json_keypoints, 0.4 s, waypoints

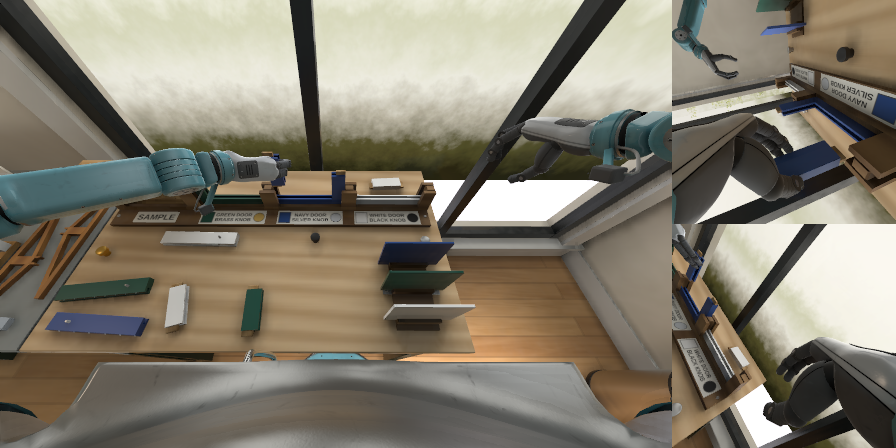R 484 -345 260, 19 8 -98, 91 37 21, 43, tips 15 18 124, 24 76 126, 7 76 125. L 574 162 181, 83 -4 -55, 3 100 -3, 32, tips 15 -22 124, 24 -69 126, 6 -68 125. Base. Head 0 56. Camera 132 0 572, 56 0 -83, 0 -100 0
{"right": {"points": [460.9, -354.3, 377.1, 455.4, -356.7, 253.2, 512.3, -333.3, 266.1], "thumb": [14.7, 18.2, 123.9], "index": [23.9, 76.2, 125.5], "middle": [6.7, 76.2, 125.1]}, "left": {"points": [473.9, 166.2, 247.5, 574.5, 187.5, 180.5, 573.1, 135.6, 182.0], "thumb": [15.1, -21.7, 124.3], "index": [24.2, -69.4, 125.5], "middle": [6.2, -68.0, 125.3]}, "base": [0.0, 0.0, 0.000], "head": [0.000, 0.978]}

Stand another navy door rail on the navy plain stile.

{"right": {"points": [460.7, -354.0, 376.9, 455.0, -356.4, 252.9, 512.2, -333.0, 265.9], "thumb": [14.8, 18.1, 123.9], "middle": [6.7, 76.4, 125.1]}, "left": {"points": [471.9, 161.1, 243.2, 572.2, 180.1, 177.4, 572.7, 143.0, 177.9], "thumb": [16.4, -37.2, 121.1], "index": [23.2, -61.0, 123.5], "middle": [6.2, -61.9, 123.3]}, "base": [0.1, 0.0, 0.000]}
